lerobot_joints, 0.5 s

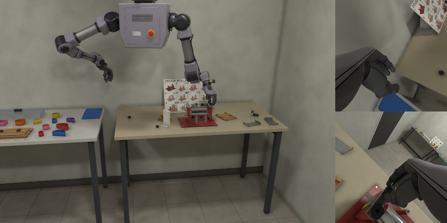R joints 3 12 74 -9 -109 146, 301 -439 162, 0 -1 -100, -87 -49 1, 18, tips 13 30 124, 22 62 126, 5 65 126, -12 43 56, -28 40 51. L joints -46 62 126 25 -32 26, 318 385 311, 1 0 -100, -94 34 -1, 31, tips 15 -24 124, 23 -70 125, 5 -70 125, -13 -70 121, -33 -71 109. Torso joints 762. Base. Camera -1744 -383 822, 93 13 -34, 14 -99 0
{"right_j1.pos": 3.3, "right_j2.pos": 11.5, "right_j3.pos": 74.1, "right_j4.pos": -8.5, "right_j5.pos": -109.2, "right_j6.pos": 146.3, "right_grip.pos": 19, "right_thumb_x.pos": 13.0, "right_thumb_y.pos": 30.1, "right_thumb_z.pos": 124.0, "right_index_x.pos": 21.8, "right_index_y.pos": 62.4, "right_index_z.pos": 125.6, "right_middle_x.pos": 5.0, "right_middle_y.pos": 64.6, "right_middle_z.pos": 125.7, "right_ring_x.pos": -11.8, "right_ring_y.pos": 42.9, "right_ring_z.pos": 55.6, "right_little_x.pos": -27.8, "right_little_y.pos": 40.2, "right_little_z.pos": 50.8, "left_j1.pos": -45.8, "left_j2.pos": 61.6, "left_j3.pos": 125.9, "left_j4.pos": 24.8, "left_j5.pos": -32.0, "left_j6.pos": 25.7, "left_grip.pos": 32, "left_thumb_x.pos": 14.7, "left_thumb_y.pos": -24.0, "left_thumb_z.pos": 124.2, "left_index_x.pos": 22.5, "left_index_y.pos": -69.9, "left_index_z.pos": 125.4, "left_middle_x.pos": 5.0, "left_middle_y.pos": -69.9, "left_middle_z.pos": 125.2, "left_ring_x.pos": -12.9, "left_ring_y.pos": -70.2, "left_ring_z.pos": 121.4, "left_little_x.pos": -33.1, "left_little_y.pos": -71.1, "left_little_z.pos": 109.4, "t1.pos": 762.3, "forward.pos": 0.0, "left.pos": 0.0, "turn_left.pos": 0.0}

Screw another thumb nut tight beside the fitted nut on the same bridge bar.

{"right_j1.pos": 1.3, "right_j2.pos": 10.4, "right_j3.pos": 76.0, "right_j4.pos": -13.5, "right_j5.pos": -106.3, "right_j6.pos": 139.2, "right_grip.pos": 26, "right_thumb_x.pos": 13.1, "right_thumb_y.pos": 26.0, "right_thumb_z.pos": 123.7, "right_index_x.pos": 22.0, "right_index_y.pos": 67.1, "right_index_z.pos": 125.2, "right_middle_x.pos": 5.0, "right_middle_y.pos": 68.5, "right_middle_z.pos": 125.4, "right_ring_x.pos": -11.7, "right_ring_y.pos": 43.0, "right_ring_z.pos": 55.5, "right_little_x.pos": -27.6, "right_little_y.pos": 40.3, "right_little_z.pos": 50.8, "left_j1.pos": -45.9, "left_j2.pos": 61.7, "left_j3.pos": 125.9, "left_j4.pos": 24.7, "left_j5.pos": -31.9, "left_j6.pos": 26.0, "left_grip.pos": 32, "left_thumb_x.pos": 14.6, "left_thumb_y.pos": -24.1, "left_thumb_z.pos": 124.2, "left_index_x.pos": 22.2, "left_index_y.pos": -69.9, "left_index_z.pos": 125.4, "left_middle_x.pos": 5.0, "left_middle_y.pos": -69.4, "left_middle_z.pos": 125.2, "left_ring_x.pos": -12.4, "left_ring_y.pos": -70.3, "left_ring_z.pos": 121.4, "left_little_x.pos": -32.9, "left_little_y.pos": -71.3, "left_little_z.pos": 109.4, "t1.pos": 762.3, "forward.pos": 0.0, "left.pos": -0.1, "turn_left.pos": 0.0}
